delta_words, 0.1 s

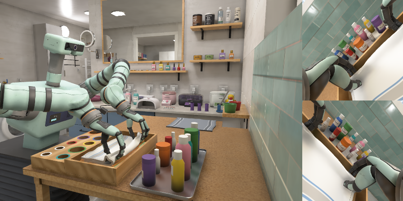R -115 251 612, 13 99 -5, 92 -14 -36, 23, tips 13 21 104, 18 57 105, 3 56 106. L -51 250 776, 13 99 -5, -93 14 35, 23, tips 13 -22 105, 18 -57 105, 4 -57 105. Base. Camera 307, 0 14 99, 100 0 0

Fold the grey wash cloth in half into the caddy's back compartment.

R right 1 up 6 away 1 open 1t500500500i500500500m500500500 L up 5 close 1t500500500i500500500m500500500
